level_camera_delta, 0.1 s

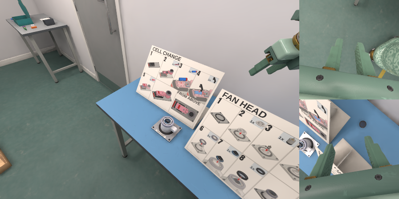R 368 241 385, -7 89 45, 99 0 14, 54. L -541 310 203, 18 91 38, 90 0 -44, 24. Base. Head -15 44. Camera 585, 0 69 72, 100 0 0

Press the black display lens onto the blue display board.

R513531516499496500500 L500500500
